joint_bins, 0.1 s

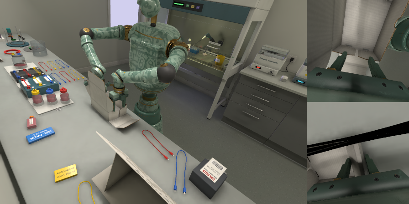R joints 97 20 -126 101 93 -59 103, 430 -85 39, 7 8 -99, -2 -100 -8, 42. L joints 92 30 -111 107 102 -82 12, 419 116 85, 1 0 -100, -100 1 -1, 65. Torso joints 351. Base. Camera 934 787 705, -66 -51 -55, -68 72 13

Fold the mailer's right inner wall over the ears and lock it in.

125 129 130 128 123 123 133 67 128 128 128 128 128 128 128 151 128 128 128 128
